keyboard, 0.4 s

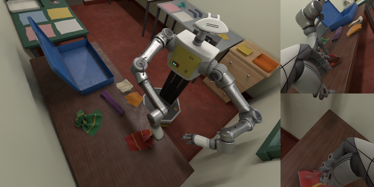R 238 928 242, -11 98 16, 56 19 -81, 0, tips 17 40 135, 27 54 136, 8 54 136, -11 47 61. L 454 866 193, -27 96 10, 92 29 -27, 44, tips 14 -21 134, 26 -81 136, 7 -81 136, -11 -43 72. Base. Camera 1776, 12 84 53, 99 -14 0

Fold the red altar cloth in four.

R> a5 r22 w20 k3 e3 l2
